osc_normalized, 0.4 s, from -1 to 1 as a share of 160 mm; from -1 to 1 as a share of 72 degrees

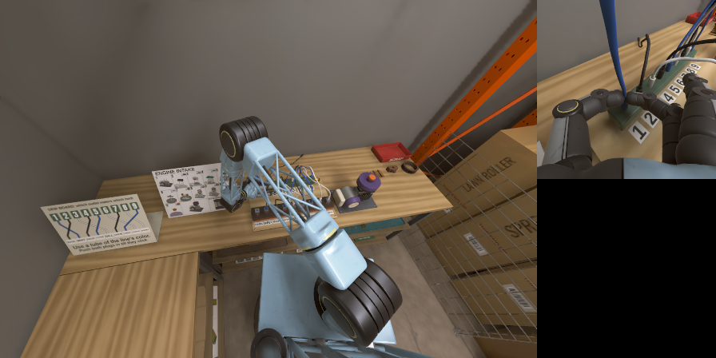R 675 289 95, 78 -50 -38, -54 -84 -1, 0, tips 0 -15 158, 30 99 175, 0 8 159, -30 94 176. Base. Head 3 53. Camera 14 208 1004, 60 3 -80, 5 -100 0

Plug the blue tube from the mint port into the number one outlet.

[-0.005, -0.001, -0.051, 0.000, 0.000, 0.000, 1.00, 0.000, 0.000, 0.000, 0.000, 0.000, 0.000, 0.000, 0.000, 0.000, 0.000, 0.000, 0.000, 0.000, 0.000, 0.000, 0.000, 0.000]
